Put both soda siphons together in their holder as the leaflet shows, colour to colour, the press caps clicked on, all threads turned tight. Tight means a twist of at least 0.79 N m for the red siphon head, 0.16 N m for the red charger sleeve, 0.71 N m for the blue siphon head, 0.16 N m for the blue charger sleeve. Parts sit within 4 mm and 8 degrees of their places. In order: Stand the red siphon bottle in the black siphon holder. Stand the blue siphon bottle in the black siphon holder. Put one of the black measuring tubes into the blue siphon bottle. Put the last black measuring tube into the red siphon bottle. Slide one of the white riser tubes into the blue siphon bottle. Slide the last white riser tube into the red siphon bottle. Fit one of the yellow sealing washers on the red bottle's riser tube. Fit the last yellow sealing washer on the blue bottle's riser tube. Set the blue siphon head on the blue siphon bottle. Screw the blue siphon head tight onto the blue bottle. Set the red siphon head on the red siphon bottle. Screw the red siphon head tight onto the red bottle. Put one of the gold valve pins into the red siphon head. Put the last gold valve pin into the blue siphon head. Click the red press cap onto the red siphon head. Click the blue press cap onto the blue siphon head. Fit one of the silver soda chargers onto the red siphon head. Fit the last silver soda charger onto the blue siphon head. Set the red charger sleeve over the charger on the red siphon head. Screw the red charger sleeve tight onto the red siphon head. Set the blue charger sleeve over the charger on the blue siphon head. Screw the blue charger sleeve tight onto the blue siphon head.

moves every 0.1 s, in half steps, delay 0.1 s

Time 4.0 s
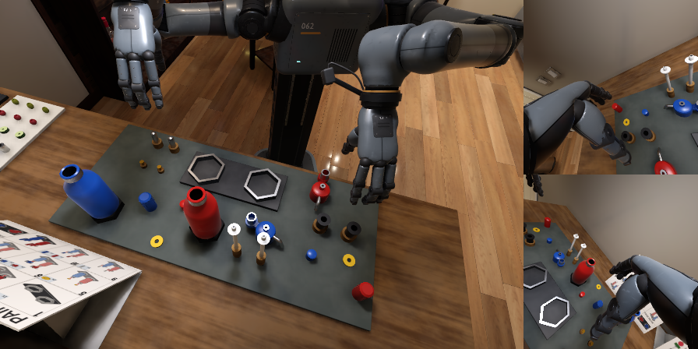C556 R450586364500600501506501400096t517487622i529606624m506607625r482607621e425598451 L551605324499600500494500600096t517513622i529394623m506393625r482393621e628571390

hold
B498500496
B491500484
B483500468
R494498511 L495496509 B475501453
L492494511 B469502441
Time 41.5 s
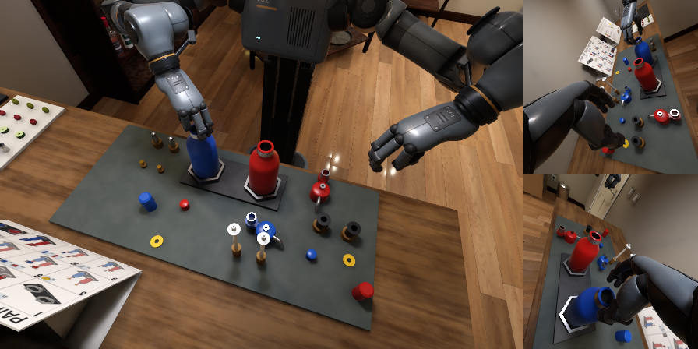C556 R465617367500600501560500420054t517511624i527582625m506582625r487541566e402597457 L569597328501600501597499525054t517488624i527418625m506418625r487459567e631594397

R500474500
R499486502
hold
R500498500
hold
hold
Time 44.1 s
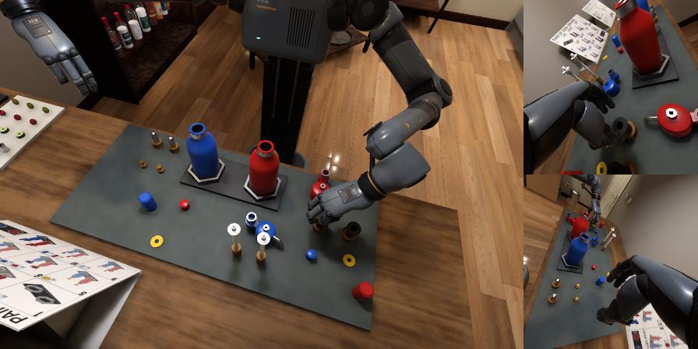C556 R400598380500600501568501427054t517511624i527582625m506582625r487541566e398585474 L548648323502600501597498524050t517487624i527420625m506420625r487459567e621615397

hold
L500514500
L501526498
L502530501
L502524501
L500518500
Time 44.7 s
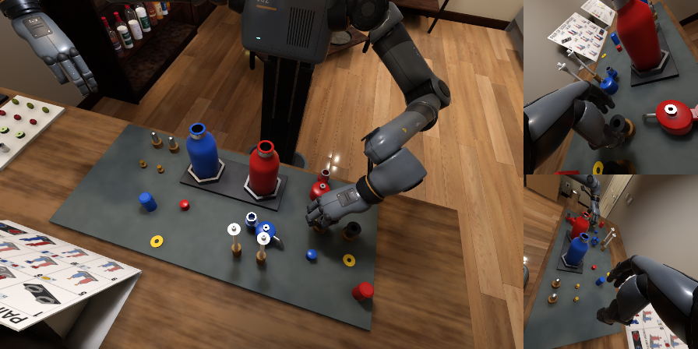C556 R400598380500600501568501427054t517511624i527582625m506582625r487541566e398585474 L548653323502600501597498524050t517487624i527420625m506420625r487459567e621617398

L500514500
hold
hold
Lt500497500i500503500m500503500
L500500500t500495500i500505500m500505500
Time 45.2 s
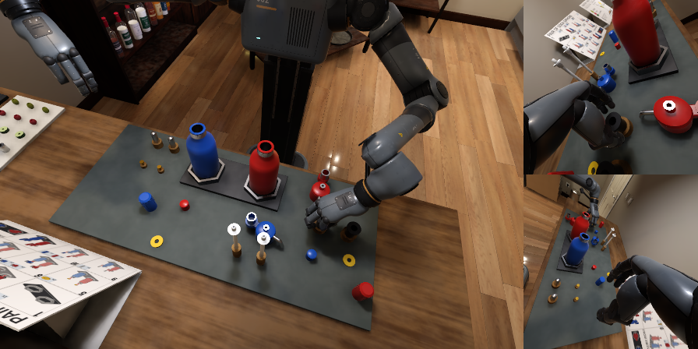C556 R400598380500600501568501427054t517511624i527582625m506582625r487541566e398585474 L548656323501600501597498524050t517487624i527420625m506420625r487459567e621618398

Lm500505500
Lt500495500i500505500m500505500
Lt500496500i500505500m500505500
Lt500496500i500505500m500505500
Lt500496500i500505500m500505500
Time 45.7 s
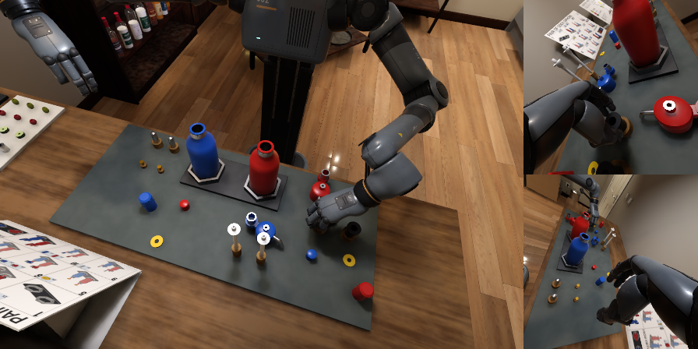C556 R400598380500600501568501427054t517511624i527582625m506582625r487541566e398585474 L548656323501600501597498524035t517479624i526428625m506429625r487459567e621618398

Lt500495500i500505500m500505500
Lt500498500i500505500m500505500
Lt500498499i500501499m500501499
Lt500493498i500502499m500502499r500500499
Lt501488497i500503499m500503498r500500497
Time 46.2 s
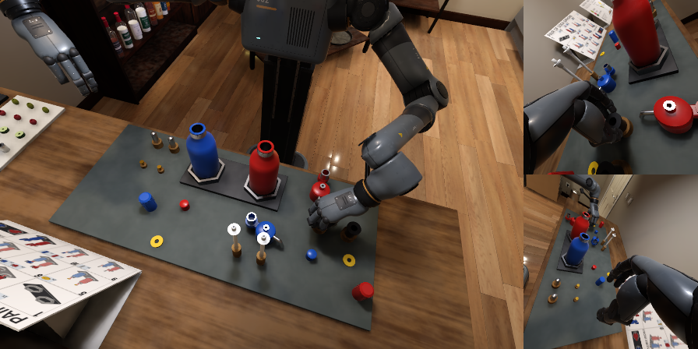C556 R400598380500600501568501427054t517511624i527582625m506582625r487541566e398585474 L548656323501600501597498524031t517479624i525431625m506432625r487459567e621618398

Li500505499m500504498
Lm500505498r500500497
Li500506499r500500497
hold
Lr500500497
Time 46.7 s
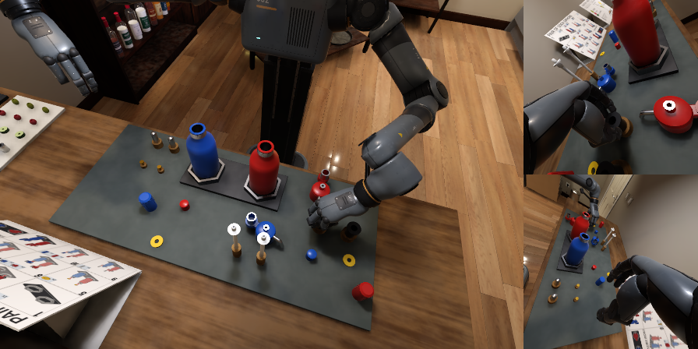C556 R400598380500600501568501427054t517511624i527582625m506582625r487541566e398585474 L548656323501600501597498524029t517476623i526431625m506432624r487459562e621618398

L500498500
L500490500r500500497
L500478500
L502468501
L502462501r500499498
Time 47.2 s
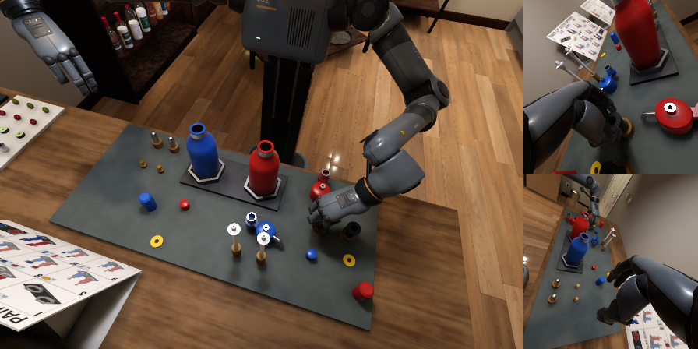C556 R400598380500600501568501427054t517511624i527582625m506582625r487541566e398585474 L548653323502600501597498524029t517476623i526431625m506432624r487459558e621617398

L499456502499500502500
L497454501
L491456504500498500500r500498499
L481454510
L471444516500496500500
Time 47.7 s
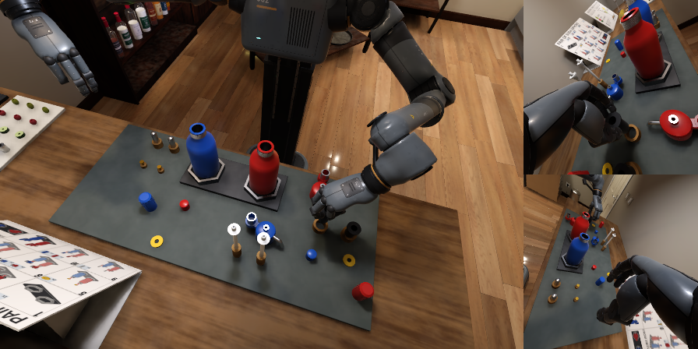C556 R400598380500600501568501427054t517511624i527582625m506582625r487541566e398585474 L547641324501600501597499525029t517476623i526431625m506432624r486457556e622613396

L464434519500494500500
L458422523500494500500
L454414525500494500500
L452410526500492500500
L449408527500492500500
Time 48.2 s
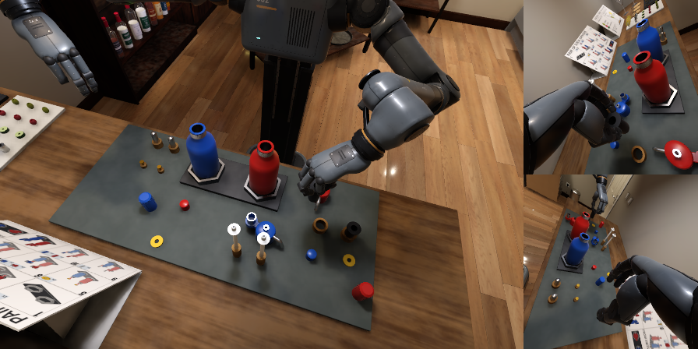C556 R400598380500600501568501427054t517511624i527582625m506582625r487541566e398585474 L536621329501600500595499531029t517476623i526431625m506432624r486457556e619608391

L445412529500492500500
L438422534500494500500
L426438539502494501500
L416452545502492501500
L411470547500492500500
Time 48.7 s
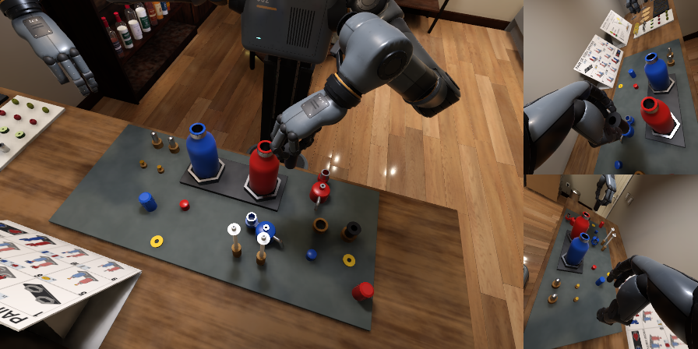C556 R400598380500600501568501427054t517511624i527582625m506582625r487541566e398585474 L519600338501600501593499538029t517476623i526431625m506432624r486457556e609600381

L407486549499492502500
L406496551499494502500
L406500551500494500500
L410500549500492500500
L412500548499492502500
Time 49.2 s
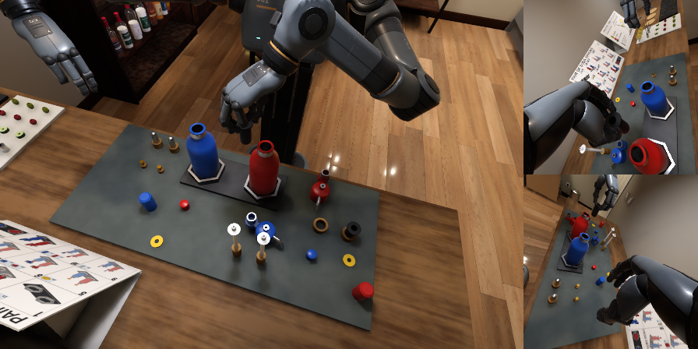C556 R400598380500600501568501427054t517511624i527582625m506582625r487541566e398585474 L493598352502600501589498545029t517476623i526431625m506432624r486457556e592596374

L419502544499494502500
L426504539499496502500
L436506533499496502500
L447510530
L456516526
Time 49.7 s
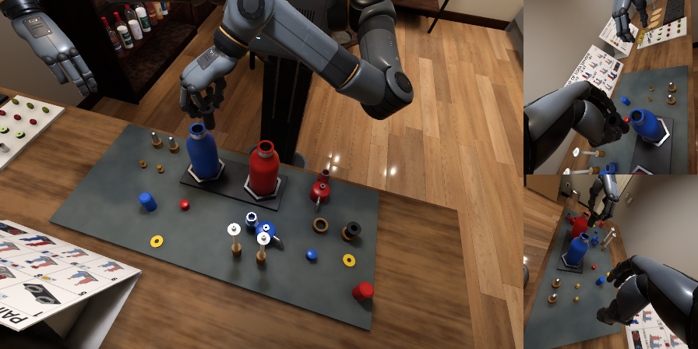C556 R400598380500600501568501427054t517511624i527582625m506582625r487541566e398585474 L472599363501600500587499549029t517476623i526431625m506432624r486457556e572593371

L464518519500500500500
L474518513
L484516509
L493510505
hold
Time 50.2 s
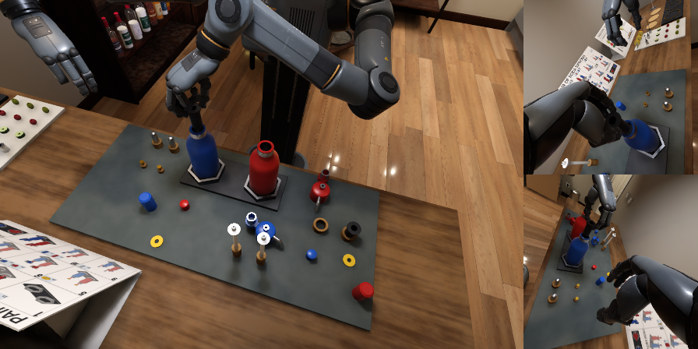C556 R400598380500600501568501427054t517511624i527582625m506582625r487541566e398585474 L465603366501600500587499549029t517476623i526431625m506432624r486457556e567594372

hold
hold
hold
L501506498501500503500
L504512497504500505500
L504514497
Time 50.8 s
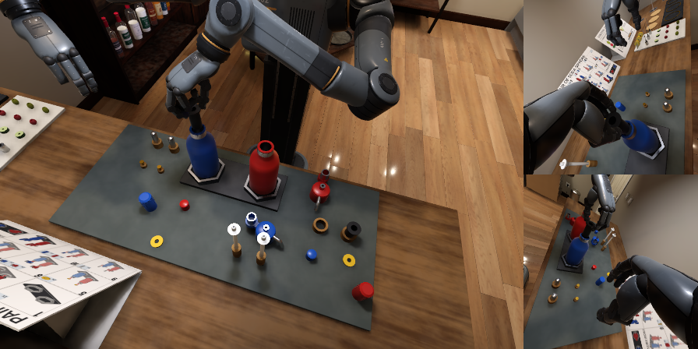C556 R400598380500600501568501427054t517511624i527582625m506582625r487541566e398585474 L465604366500600501587500549029t517476623i526431625m506432624r486457556e567595372

L501512498
L500510500
L499508502
hold
hold
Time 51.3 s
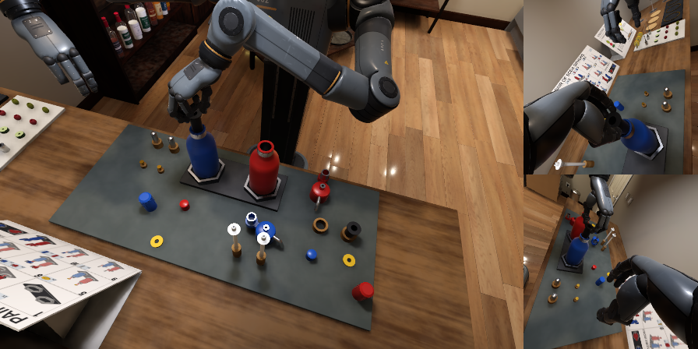C556 R400598380500600501568501427054t517511624i527582625m506582625r487541566e398585474 L465607366499600502587500549029t517476623i526431625m506432624r486457556e569598373

hold
L502522501
L500540500
L501542498e514516503
L500536500
L502526501
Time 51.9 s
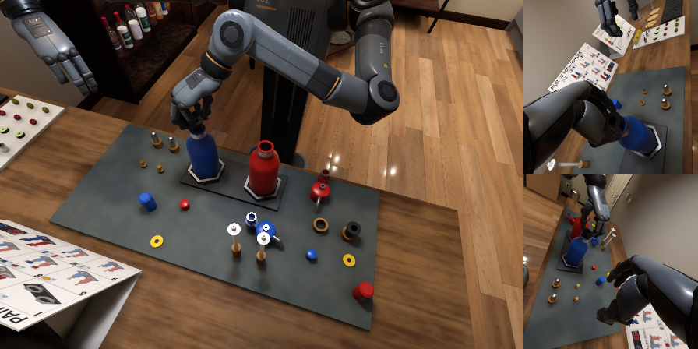C556 R400598380500600501568501427054t517511624i527582625m506582625r487541566e398585474 L465615366499600502587500549029t517476623i526431625m506432624r486457556e571601373

L502516501
L500506500
hold
Lt502490499i499507499m500503500
hold
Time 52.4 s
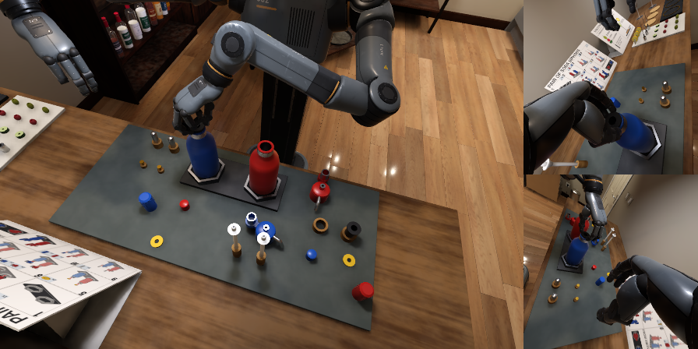C556 R400598380500600501568501427054t517511624i527582625m506582625r487541566e398585474 L465617366499600502587500549028t517477623i526431625m506432624r486457556e571602374

Lt501493499i500505499
Lt500497499i500501499m500501500
Lt500500499i500499500m500499500
Lt500501500i500498500m500498500
Lt500501500i500498500m500497500
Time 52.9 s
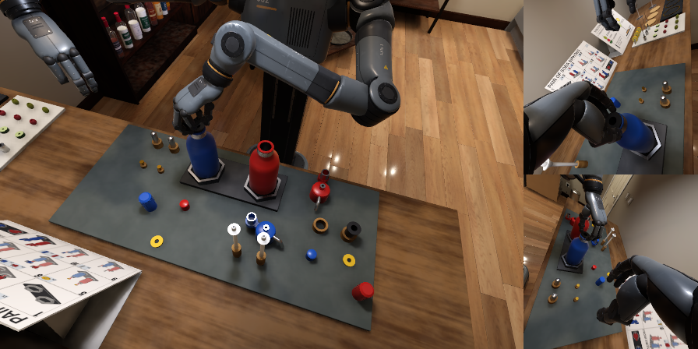C556 R400598380500600501568501427054t517511624i527582625m506582625r487541566e398585474 L465617366499600502587500549031t517478623i526430625m506432624r486457556e571602374

Lt500502500i500497500m500496500
L500502500t500505500i501493500m500492501r500501502
Lt500508500i501491500m500487501r500502506
Lt500506500m500491501r500503506
Lm500496500r500502507
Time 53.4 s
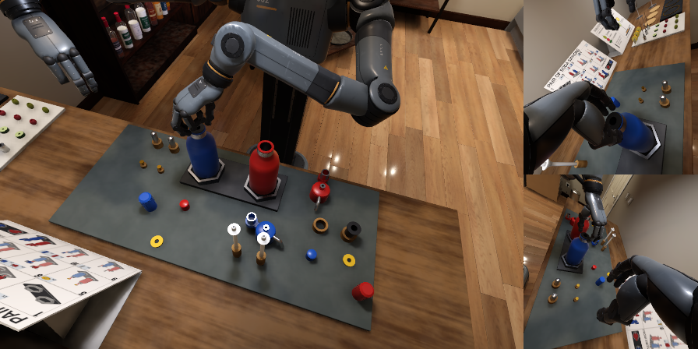C556 R400598380500600501568501427054t517511624i527582625m506582625r487541566e398585474 L465618366499600502587500549043t517483623i526423625m506424624r487458558e571602374

Lr500501505
Lr500500504
L500498500
L500490500
L500480500
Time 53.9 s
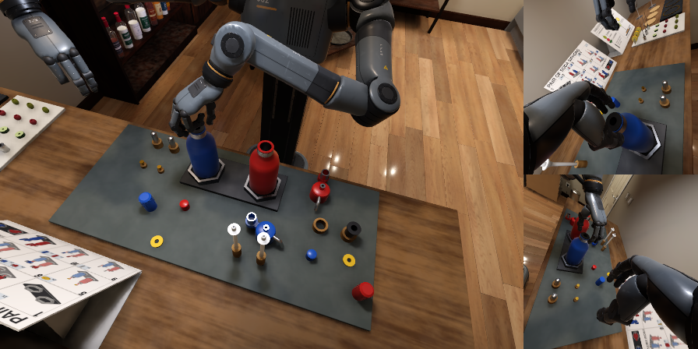C556 R400598380500600501568501427054t517511624i527582625m506582625r487541566e398585474 L465618366499600502587500549050t517487623i527420625m506420624r487460566e571602374

L502470501
L502466501
L500466500
L500472500
L500484500
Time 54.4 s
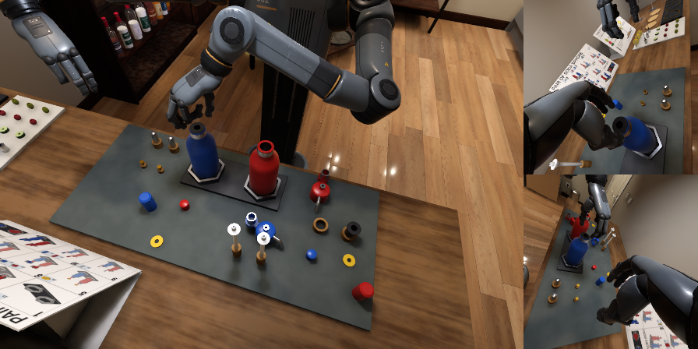C556 R400598380500600501568501427054t517511624i527582625m506582625r487541566e398585474 L465610366499600502587500549050t517487623i527420625m506420624r487460566e570599373

hold
hold
hold
L539486483
L576474464
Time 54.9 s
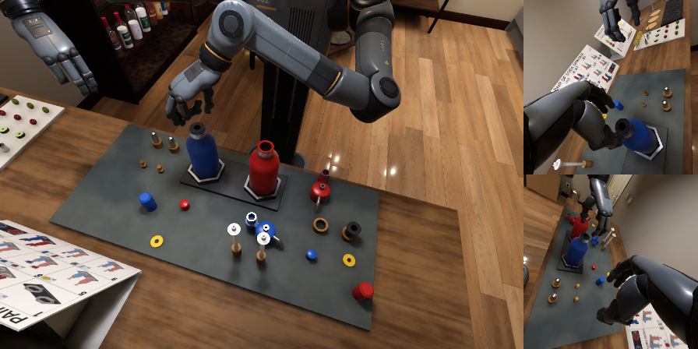C556 R400598380500600501568501427054t517511624i527582625m506582625r487541566e398585474 L466608366499600502587500549050t517487623i527420625m506420624r487460566e569598372

L596480454
L598490454
L597496453
L594500453
L594500453
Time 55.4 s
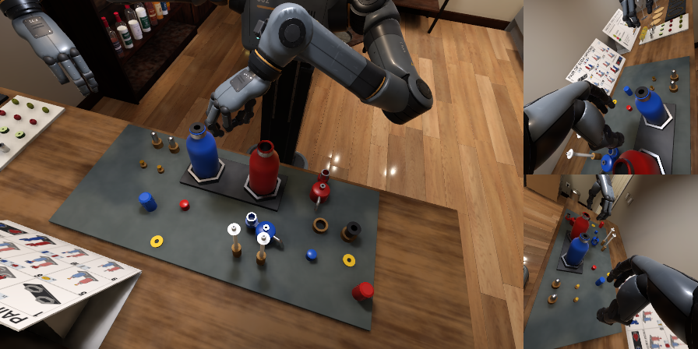C556 R401598380500600501568501427054t517511624i527582625m506582625r487541566e398585474 L491604354499600502587500549050t517487623i527420625m506420624r487460566e589599374

L596500454
L596500454499500497500
L597500453
L597498453
L594500453
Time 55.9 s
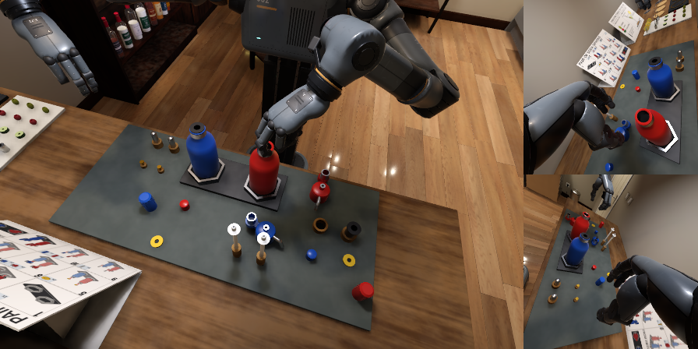C556 R401598380500600501568501427054t517511624i527582625m506582625r487541566e398585474 L517604341499600501587500549050t517487623i527420625m506420624r487460566e609601381

L593506455
L593514455e548492533
L590528456
L584544459
L575562463499498497500
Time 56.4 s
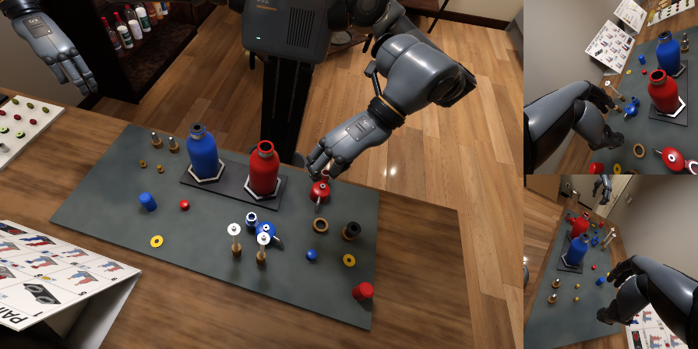C556 R400598380500600501568501427054t517511624i527582625m506582625r487541566e398585474 L542609329500600502587499549050t517487623i527420625m506420624r487460566e623600391

L566574468
L557580472
L550580475
L543574480
L539568483498500499500
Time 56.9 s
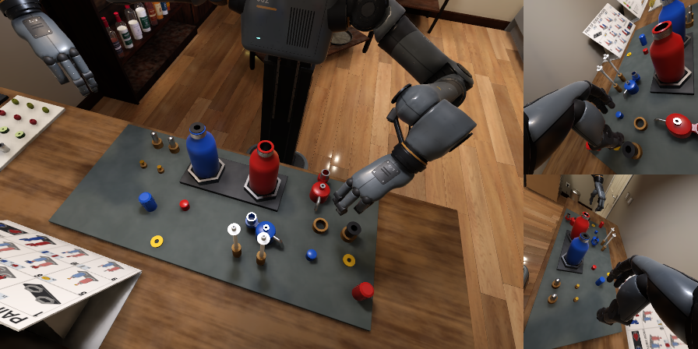C556 R400598380500600501568501427054t517511624i527582625m506582625r487541566e398585474 L560631321501600502587499549050t517487623i527420625m506420624r487460566e630607400

L534560484
L527554488
L521548491
L515542493
L509532496
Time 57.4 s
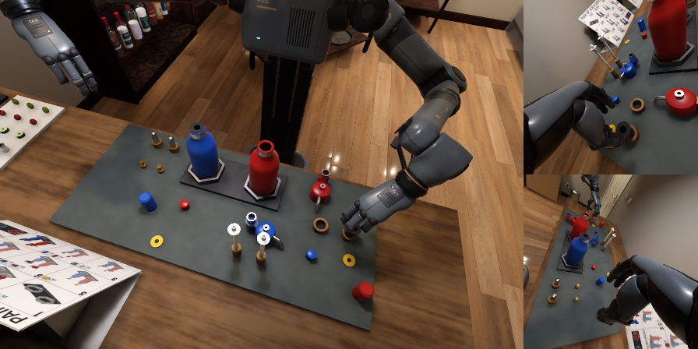C556 R400598380500600501568501427054t517511624i527582625m506582625r487541566e398585474 L566644318501600501587499549050t517487623i527420625m506420624r487460566e630610403

L504524497
L500512500
L500504500
hold
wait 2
L499512502
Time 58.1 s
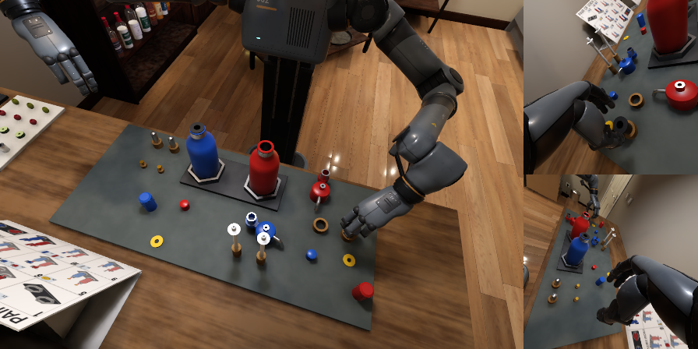C556 R400598380500600501568501427054t517511624i527582625m506582625r487541566e398585474 L567648317501600501587499549050t517487623i527420625m506420624r487460566e630612404

L499526502
L500530500
L501524498
L502518501
L501514503501502498500
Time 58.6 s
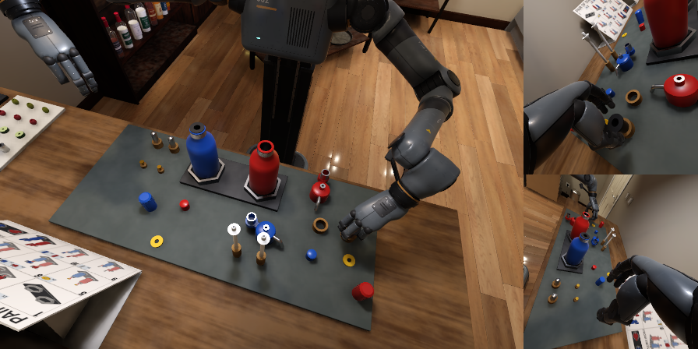C556 R400598380500600501568501427054t517511624i527582625m506582625r487541566e398585474 L567654317501600501587499549050t517487623i527420625m506420624r487460566e629614405

L500508500
L500504500500500500500
L500500500
Lt500497500i500503500m500502500
Lt500495500i500505500m500505500
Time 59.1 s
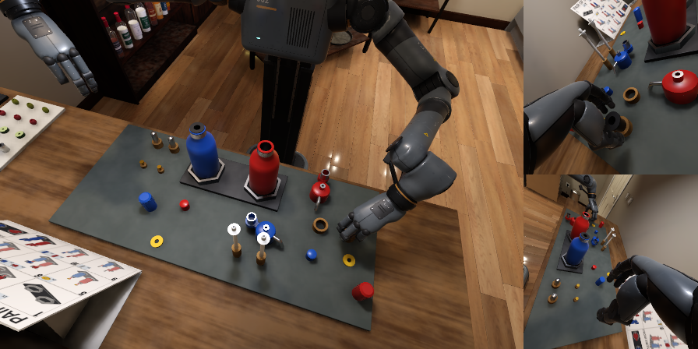C556 R400598380500600501568501427054t517511624i527582625m506582625r487541566e398585474 L567656317501600501587498548050t517487623i527420625m506420624r487460566e629615405

Lt500495500
Lt500496500i500505500m500505500
Lt500496500i500505500m500505500
Li500505500
Lt500496500i500505500m500504500
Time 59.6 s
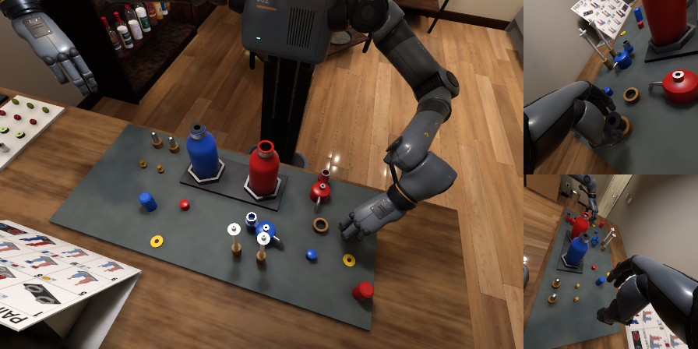C556 R400598380500600501568501427054t517511624i527582625m506582625r487541566e398585474 L567656317501600501587498548036t517480623i526428625m506427624r487460566e629615405

Lt500496500i500505500m500504500
Lt500496500i500505500m500504500
Lt500501500i500500499m500505500
Lt500497499i500502499m500501499
Lt501492498i500503499m500501499r500500498
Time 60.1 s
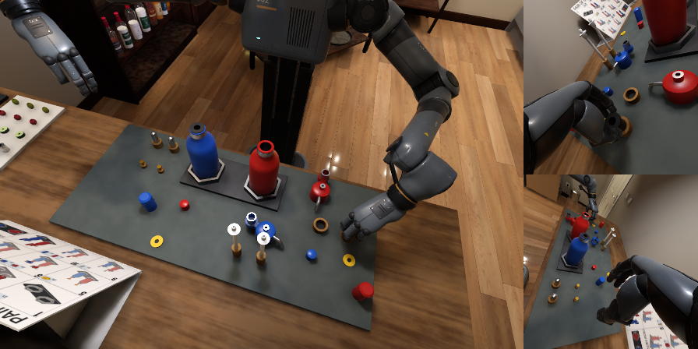C556 R400598380500600501568501427054t517511624i527582625m506582625r487541566e398585474 L567656317501600501587498548031t517479624i525432625m506432625r487460566e629615405

Lt501489498i500505499m500501499r500500497
Lt500492499i500504500
Lt500494499m500503499r500500497
Lr500500497
hold
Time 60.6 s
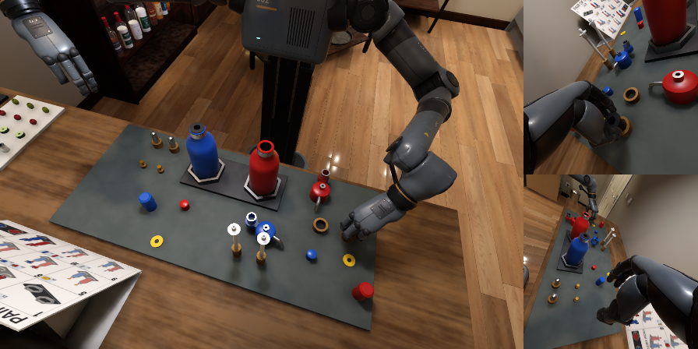C556 R400598380500600501568501427054t517511624i527582625m506582625r487541566e398585474 L567656317501600501587498548029t517477623i525432625m506431624r487460563e629615405

Lt501493499r500500497
Li500504499
L500498500i500505499r500499497
L500490500t501492499
L500480500m500504499r500499498
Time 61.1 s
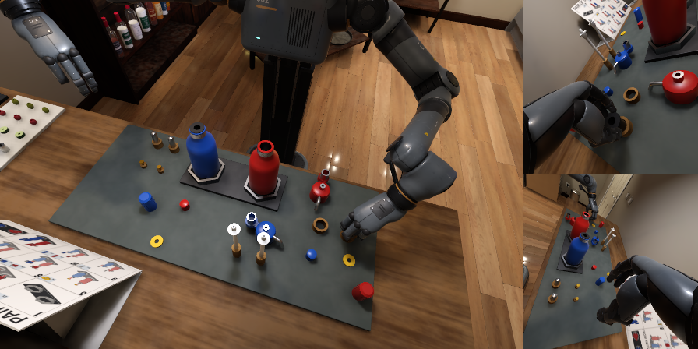C556 R400598380500600501568501427054t517511624i527582625m506582625r487541566e398585474 L567656317501600501587498548029t517477623i525432625m506431624r487459558e629615405

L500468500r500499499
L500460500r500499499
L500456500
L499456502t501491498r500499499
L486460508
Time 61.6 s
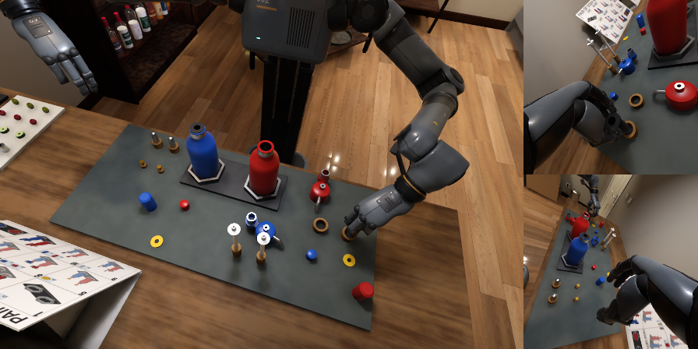C556 R400598380500600501568501427054t517511624i527582625m506582625r487541566e398585474 L567646317501600501587498549029t517477623i525432625m506431624r486458557e630612404

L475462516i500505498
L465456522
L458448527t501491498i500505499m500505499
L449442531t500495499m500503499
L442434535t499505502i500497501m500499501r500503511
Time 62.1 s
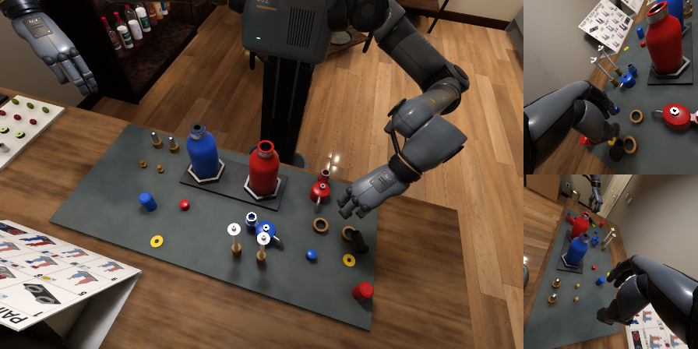C556 R400598380500600501568501427054t517511624i527582625m506582625r487541566e398585474 L559634323502600501587498549015t518468621i525438623m506435623r486457556e630608402

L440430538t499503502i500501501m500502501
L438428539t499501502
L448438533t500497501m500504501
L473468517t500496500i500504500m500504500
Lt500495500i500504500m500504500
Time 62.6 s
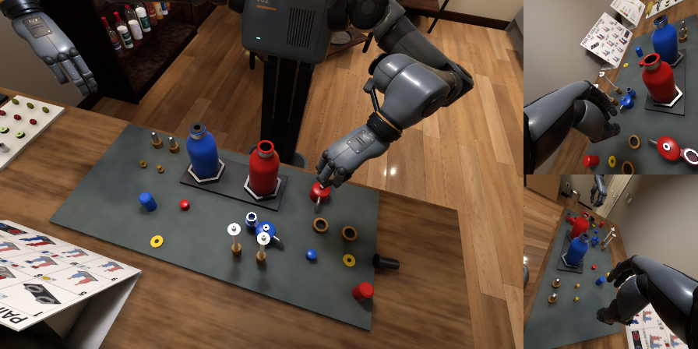C556 R400598380500600501568501427054t517511624i527582625m506582625r487541566e398585474 L544616332502600501587498549013t517469624i525439624m506438625r487460567e627604396

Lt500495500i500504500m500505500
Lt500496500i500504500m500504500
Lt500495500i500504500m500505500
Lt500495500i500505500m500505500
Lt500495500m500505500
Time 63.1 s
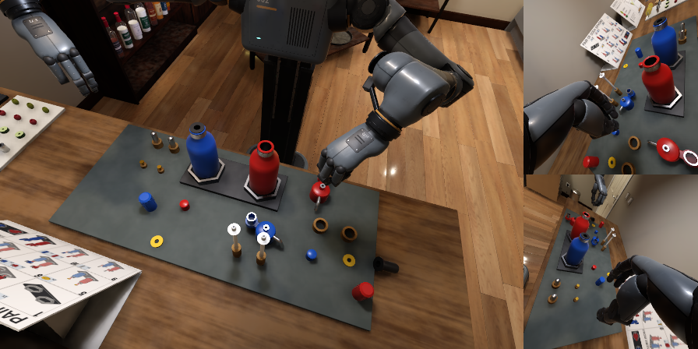C556 R400598380500600501568501427054t517511624i527582625m506582625r487541566e398585474 L544616332501600501587498549000t517462624i524445625m506445625r487460567e626604395

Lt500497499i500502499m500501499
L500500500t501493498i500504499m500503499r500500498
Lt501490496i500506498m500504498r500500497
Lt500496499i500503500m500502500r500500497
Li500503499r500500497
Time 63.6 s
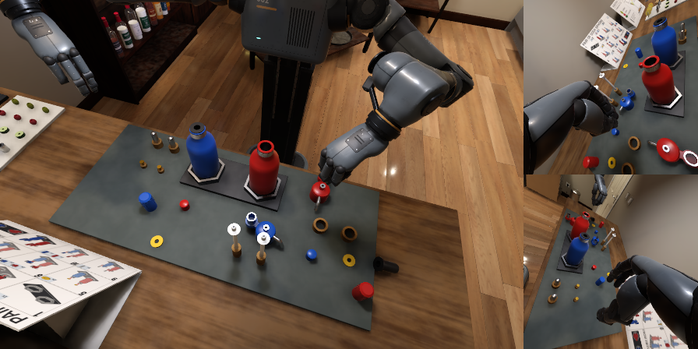C556 R400598380500600501568501427054t517511624i527582625m506582625r487541566e398585474 L544617332501600501587498549000t516458623i524447625m506449624r487460564e626604395

Lt501497499r500500497
Lr500499498
Lr500499498
Li500502500r500499499
Lt500505501i501491502m500505495
Lt500519503i502474504m500512481r500500501
Lt498540502i504460502m500511463r500501503
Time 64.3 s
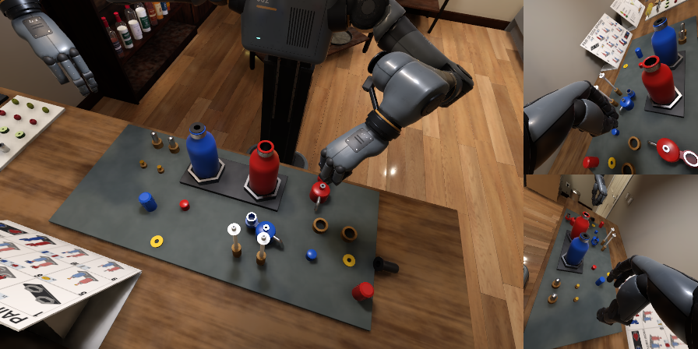C556 R400598380500600501568501427054t517511624i527582625m506582625r487541566e398585474 L544616332501600501587498549000t517461624i524443626m506451622r487459561e626604395

Lt498544499i504460498m500504461r500501505
Lt501530497m500496472r500501505
Lt502520496i502484496
Lm500497495
hold
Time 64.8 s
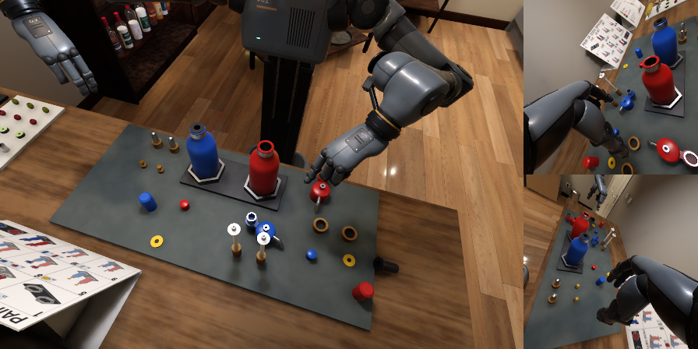C556 R400598380500600501568501427054t517511624i527582625m506582625r487541566e398585474 L544616332501600501587498549061t517506624i528400625m506457577r487460567e626604395

hold
L527524480488478493500t500496501i500504501
L553548458474458488500t500490501i499510501
L564558450472450485500t500485502i499511501
L564558450473450483500t500486501i499512500
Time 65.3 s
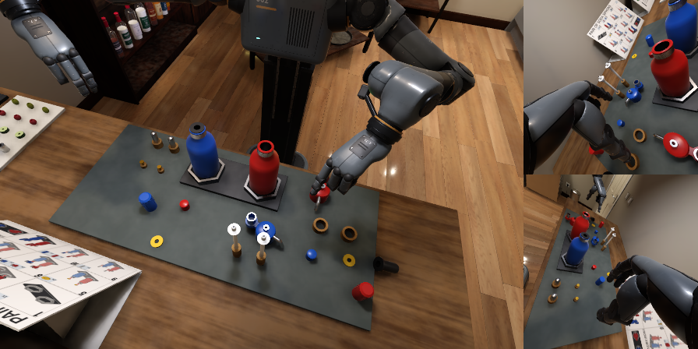C556 R400598380500600501568501427054t517511624i527582625m506582625r487541566e398585474 L549621327506600493579499562064t517508623i528400625m506456575r487460567e629604399

L562558449475450479500t500487500i499511500
L560560449477448476500t500489500i499511500
L558562448478448474500t500490500i499511500
L558560448479450472500t500498500i500502500m500500499r500500499
L556558448483452473500t500494499i500506499m500500497r500500498
